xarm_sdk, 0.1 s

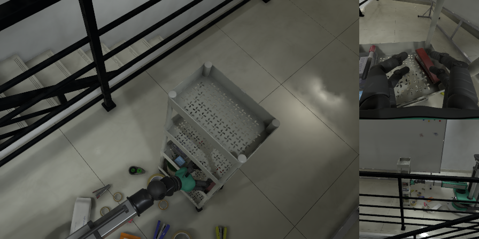R 977 -129 364, 88 -25 -39, -20 -97 16, 45, tips 18 -31 146, 18 31 146, -18 31 146, -18 -31 146. Camera 569 -235 1631, 35 25 -90, 74 -66 10
arm.set_servo_cartesian([977.3, -129.0, 364.1, 157.8, -64.9, 8.4])
arm.set_gripper_position(307)
arm.move_thumb(18.4, -30.7, 146.3)
arm.move_index(18.4, 30.8, 146.3)
arm.move_middle(-18.4, 30.8, 146.3)
arm.move_ring(-18.4, -30.7, 146.3)

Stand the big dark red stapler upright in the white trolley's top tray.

arm.set_servo_cartesian([988.2, -128.8, 359.9, 148.0, -60.7, 19.1])
arm.set_gripper_position(310)
arm.move_thumb(18.4, -30.9, 146.4)
arm.move_index(18.4, 31.2, 146.3)
arm.move_middle(-18.4, 31.2, 146.3)
arm.move_ring(-18.4, -31.1, 146.3)
